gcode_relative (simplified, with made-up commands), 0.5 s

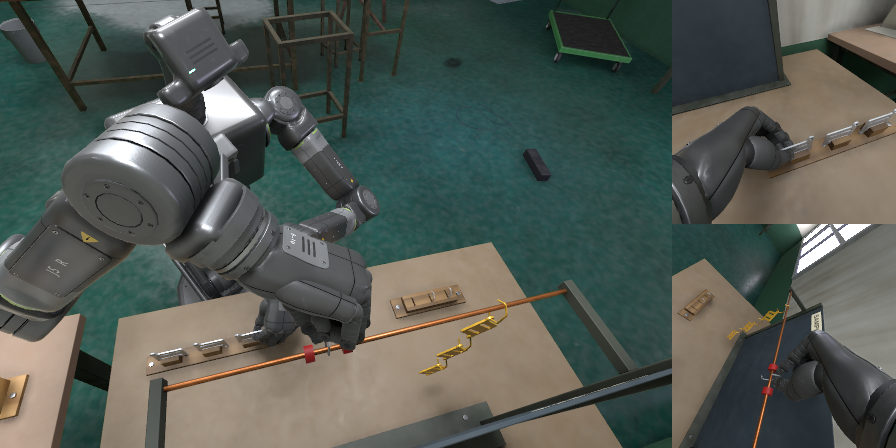R 632 -113 441, 30 -14 -94, 60 80 7, 0, tips 14 33 124, 17 50 125, 7 44 71, -10 40 64, -22 39 57. L 437 -132 57, -25 -44 -86, -87 48 0, 0, tips 15 -39 125, 21 -54 126, 4 -53 126, -13 -53 122, -28 -53 110. Base. Camera 712 -201 778, -42 44 -80, 69 72 4

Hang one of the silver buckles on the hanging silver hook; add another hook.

T1 G91 G1 X-48.2 Y-19.5 Z5.0 A12.1 B4.3 C-12.6 S10.4
T1 M100 (thumb) 0.9 -3.1 -0.6
T1 M100 (index) -1.0 11.3 -0.7
T1 M100 (middle) 0.0 0.0 3.1
T1 M100 (ring) 0.0 -0.1 1.7
T1 M100 (little) 0.8 0.0 2.3
T2 G91 G1 X-0.2 Y-0.1 Z0.1
T2 M100 (thumb) 0.9 -6.8 -3.3
T2 M100 (index) -0.7 3.2 -1.9
T2 M100 (middle) -0.3 2.1 -1.8
T2 M100 (ring) 0.0 2.2 0.0
T2 M100 (little) 0.5 3.6 0.2
